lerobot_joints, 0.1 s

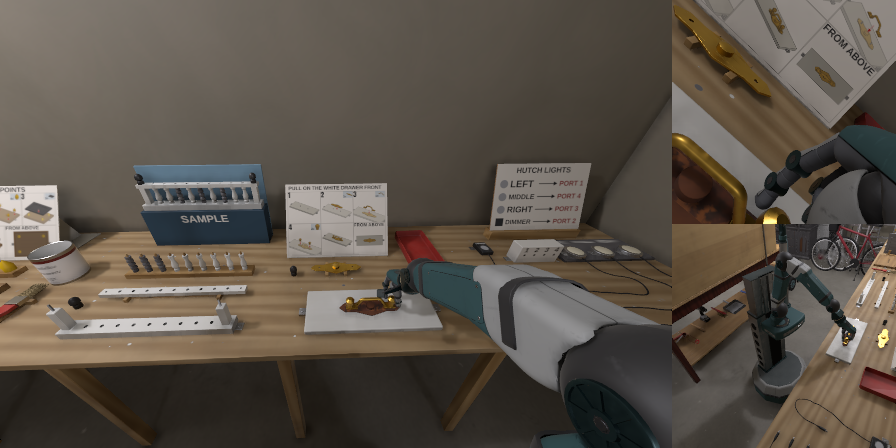R joints -12 3 124 15 0, 519 117 904, 0 0 -100, 98 21 0, 5, tips -1 32 124, 31 61 126, 7 43 70. Torso joints 478. Base. Head 12 31. Camera 28 191 1453, 84 17 -52, 20 -98 0
{"j1.pos": -12.4, "j2.pos": 3.0, "j3.pos": 124.5, "j4.pos": 15.4, "j5.pos": 0.1, "grip.pos": 5, "thumb_x.pos": -1.2, "thumb_y.pos": 32.1, "thumb_z.pos": 124.3, "index_x.pos": 30.6, "index_y.pos": 61.1, "index_z.pos": 125.7, "middle_x.pos": 6.7, "middle_y.pos": 43.4, "middle_z.pos": 70.2, "t1.pos": 478.1, "forward.pos": 0.0, "left.pos": 0.0, "turn_left.pos": 0.0, "pan.pos": 11.5, "tilt.pos": 31.2}

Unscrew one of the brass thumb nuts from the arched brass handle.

{"j1.pos": -12.5, "j2.pos": 3.0, "j3.pos": 124.5, "j4.pos": 15.4, "j5.pos": 0.1, "grip.pos": 16, "thumb_x.pos": 11.8, "thumb_y.pos": 24.1, "thumb_z.pos": 124.3, "index_x.pos": 17.6, "index_y.pos": 69.1, "index_z.pos": 125.7, "middle_x.pos": 6.7, "middle_y.pos": 43.4, "middle_z.pos": 70.3, "t1.pos": 478.1, "forward.pos": 0.0, "left.pos": 0.0, "turn_left.pos": 0.0, "pan.pos": 11.5, "tilt.pos": 31.2}
